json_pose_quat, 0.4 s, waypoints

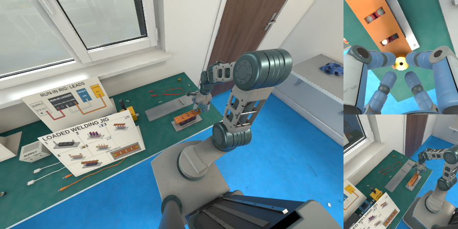R 364 -223 119, 0 0 -100, 35 -94 0, 27, tips 0 -24 156, 24 0 157, 0 23 156, -23 0 157. Base. Head -23 57. Camera 4 136 767, 50 -21 -84, -39 -92 0
{"arm": {"position": [0.364, -0.223, 0.119], "rotation": [0.000, -0.984, -0.176, 0.001], "gripper": 0.027, "thumb": [0.000, -0.024, 0.156], "index": [0.024, 0.000, 0.157], "middle": [0.000, 0.023, 0.156], "ring": [-0.023, 0.000, 0.157]}, "base": [0.000, 0.000, 0.000], "head": [-0.399, 1.000]}

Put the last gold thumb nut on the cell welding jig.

{"arm": {"position": [0.365, -0.223, 0.131], "rotation": [0.001, -0.984, -0.176, 0.001], "gripper": 0.034, "thumb": [0.000, -0.027, 0.157], "index": [0.027, 0.000, 0.158], "middle": [0.000, 0.027, 0.157], "ring": [-0.027, 0.000, 0.157]}, "head": [-0.398, 0.999]}
